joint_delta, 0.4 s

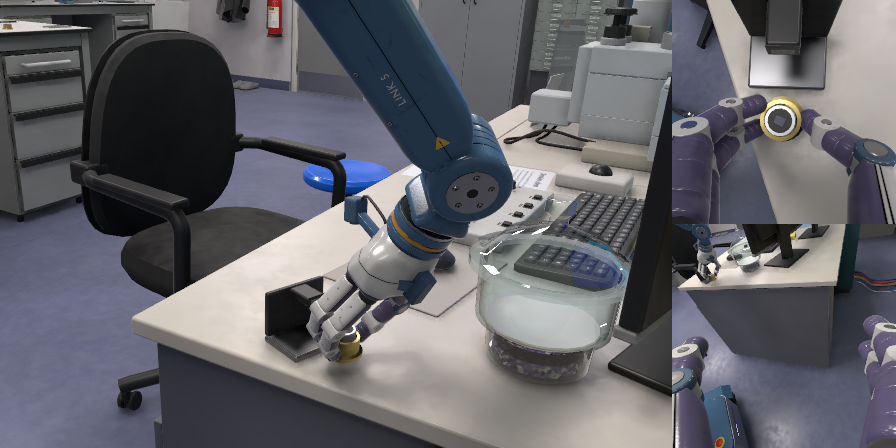R joints 122 45 75 49 -71 -34, 614 -329 218, 37 87 -34, 88 -44 -16, 126, tips 0 -75 146, 12 74 147, -12 74 147. L joints 105 21 62 139 56 30, 552 500 37, -27 40 -88, 91 40 -9, 26, tips 0 21 146, 12 -22 147, -12 -23 147. Torso joints 687. Camera 354 -76 384, 28 90 -35, 96 -28 4

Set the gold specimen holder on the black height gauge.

R498500499501499500500i500500500 L509552503476484476485t500489496i500509497m500511497
